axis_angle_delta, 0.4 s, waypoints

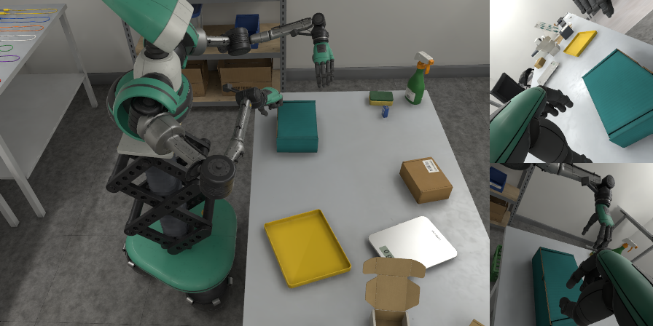R 399 59 943, 9 25 -97, 51 82 26, 7, tips 15 30 123, 16 61 124, 6 44 73, -10 40 65, -21 39 59. L 598 278 925, 9 -17 -98, -1 98 -17, 84, tips 15 3 125, 21 -96 126, 4 -96 125, -13 -96 122, -27 -96 107. Base. Camera 440 -1217 1917, -8 71 -70, 100 5 -6

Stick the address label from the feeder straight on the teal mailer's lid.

right position: 5.4 -2.2 1.9; rotation: 0.61 -0.18 -0.77 6.4; gripper: 1.4; thumb: 0.0 -0.4 0.1; index: -0.1 0.6 0.1; middle: 0.0 0.0 0.2; ring: 0.0 0.0 0.1; little: 0.0 -0.1 0.1
left position: 0.0 0.0 0.0; gripper: 8.4; thumb: 0.0 0.0 0.0; index: -0.1 0.0 0.0; middle: 0.0 0.0 0.0; ring: 0.0 0.0 0.0; little: 0.0 -0.1 -0.1
base: 0.0 0.0 0.0
